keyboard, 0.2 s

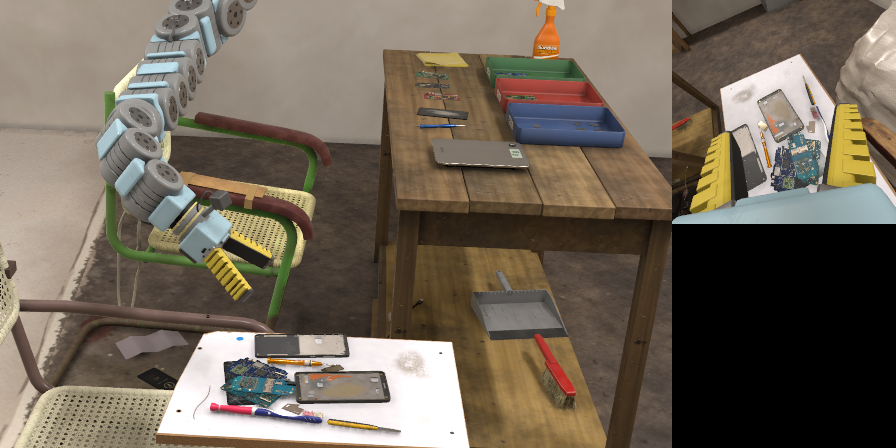R -95 753 1450, 78 60 -17, -21 0 -98, 92. Base. Camera 962, 2 41 91, 100 -4 0

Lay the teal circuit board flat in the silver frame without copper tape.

> f20
